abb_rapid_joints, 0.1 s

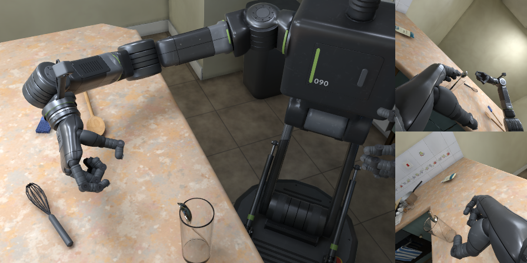R joints 76 54 -41 61 117 -78 21, 580 -331 189, -16 87 -47, 99 13 -11, 30, tips 16 15 107, 16 78 107, 6 43 74, -10 40 66, -22 39 60. L joints 43 44 -7 136 -99 58 -90, 378 83 274, -9 -99 -14, -100 9 -2, 96, tips 15 12 123, 21 -106 124, 4 -106 125, -13 -107 122, -28 -104 102. Torso joints 252. Camera 958 -12 773, -65 -28 -71, -40 92 1
T_ROB_R: MoveAbsJ [76.1,54.5,-40.9,60.8,117.0,-78.3,20.7], vmax, fine, tool0;
T_ROB_R: g_MoveTo 30.3;
T_ROB_R: Set_thumb [15.6,15.5,107.0];
T_ROB_R: Set_index [16.1,78.2,107.2];
T_ROB_R: Set_middle [6.1,43.3,74.4];
T_ROB_R: Set_ring [-10.2,40.0,65.9];
T_ROB_R: Set_little [-21.6,38.7,59.5];
T_ROB_L: MoveAbsJ [43.4,44.0,-7.2,136.0,-98.7,58.5,-89.7], vmax, fine, tool0;
T_ROB_L: g_MoveTo 96.0;
T_ROB_L: Set_thumb [15.0,11.9,123.1];
T_ROB_L: Set_index [21.1,-105.6,124.2];
T_ROB_L: Set_middle [4.0,-106.2,125.3];
T_ROB_L: Set_ring [-12.6,-106.9,121.5];
T_ROB_L: Set_little [-28.2,-104.4,102.2];
Set_torso [252.0];

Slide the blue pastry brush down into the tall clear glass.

T_ROB_R: MoveAbsJ [76.6,60.7,-42.8,63.5,111.6,-81.1,23.4], vmax, fine, tool0;
T_ROB_R: Set_thumb [15.7,15.0,106.7];
T_ROB_R: Set_index [16.1,78.3,107.2];
T_ROB_R: Set_middle [6.1,43.5,73.6];
T_ROB_R: Set_ring [-10.3,39.9,65.8];
T_ROB_R: Set_little [-21.1,39.2,59.2];
T_ROB_L: MoveAbsJ [43.4,44.0,-7.3,135.9,-98.8,58.5,-89.7], vmax, fine, tool0;
